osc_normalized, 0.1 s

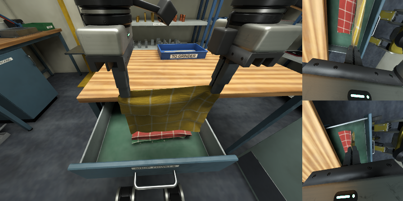R 309 -164 978, -1 0 -100, -100 -2 1, 3. L 306 46 977, -1 0 -100, -100 2 1, 3. Base. Head -3 43. Camera 123 -4 1115, 73 -4 -68, -5 -100 0

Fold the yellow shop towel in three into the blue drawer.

[-0.003, 0.001, -0.013, 0.000, 0.000, 0.000, 0.95, 0.000, -0.001, -0.012, 0.000, 0.000, 0.000, 0.99, 0.000, 0.000, 0.000, 0.000, 0.000]
